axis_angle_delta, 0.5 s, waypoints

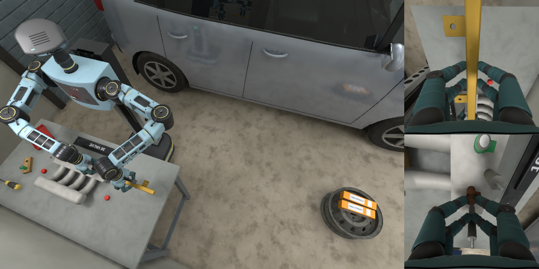R 403 132 919, -2 13 -99, -99 -16 0, 9, tips 18 -13 131, 19 12 131, -19 5 130, -19 -7 131. L 420 400 1016, 0 0 -100, 100 -1 0, 13, tips 19 15 131, 19 -14 131, -19 -14 130, -19 15 131. Base. Camera 511 877 1950, -42 -21 -88, -34 94 -6

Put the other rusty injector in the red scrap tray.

right position: -0.9 -3.5 8.0; rotation: -0.54 -0.83 -0.13 0.1; gripper: 0.0; thumb: 0.0 0.6 -0.2; index: 0.0 -1.0 -0.4; middle: 0.0 -0.8 -0.4; ring: 0.0 0.9 -0.4
left position: 0.0 0.0 0.2; rotation: 0.51 -0.86 0.02 0.5; gripper: 0.0; thumb: 0.0 -2.2 -1.0; index: 0.0 3.8 -2.6; middle: 0.0 3.6 -2.5; ring: 0.0 -3.6 -2.3
base: 0.0 0.0 0.0
